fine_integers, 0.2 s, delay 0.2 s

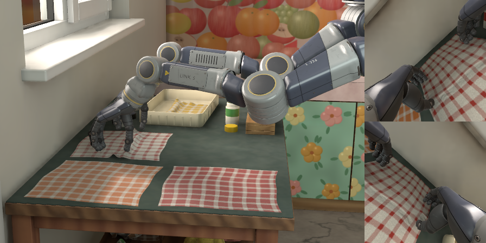R 735 -86 809, 1 0 -100, 99 10 1, 52, tips 15 13 125, 21 80 125, 4 80 126, -12 81 122, -28 83 110. L 736 106 807, 1 0 -100, -99 14 -1, 52, tips 15 -13 124, 21 -80 125, 4 -81 125, -13 -81 122, -28 -82 109. Base. Camera 370 1571 1278, 12 -96 -26, -99 -13 0
73542,-8627,80896,20956,23284,71,5192,1502,1324,12457,2101,8021,12525,413,8010,12569,-1240,8060,12182,-2769,8304,10950,73630,10579,80731,-20633,23650,-133,5227,1469,-1302,12440,2131,-8006,12522,389,-8052,12517,-1298,-8056,12174,-2779,-8239,10904,0,0,0

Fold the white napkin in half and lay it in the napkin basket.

73477,-8739,79773,20862,23385,50,5188,1512,1359,12443,2076,7970,12578,418,8004,12574,-1205,8039,12177,-2763,8324,10947,73548,10536,79896,-20743,23567,-127,5216,1484,-1307,12443,2127,-8012,12519,394,-8018,12531,-1294,-8063,12170,-2838,-8207,10960,-7,-23,0
